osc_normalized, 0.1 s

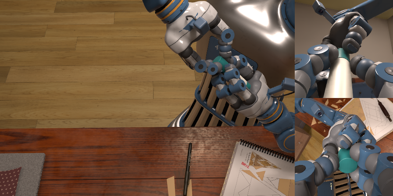R 464 105 1065, -29 69 -66, 84 -14 -52, 12, tips 0 -17 116, 16 16 118, -16 19 118. L 450 133 1035, 32 -70 64, -91 -42 0, 11, tips 0 18 116, 17 -15 118, -17 -15 117. Camera 868 327 1501, -43 -44 -79, -72 70 0

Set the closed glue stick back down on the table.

[0.000, 0.000, 0.000, 0.000, 0.000, 0.000, 1.00, 0.000, 0.000, 0.000, 0.000, 0.000, 0.000, 0.000, 0.000, 0.000, 0.000, 0.000, 0.000, 0.000, 0.000, 0.000, 0.77, 0.000, 0.007, 0.001, 0.000, 0.000, 0.000, 0.000, 0.000, 0.000]
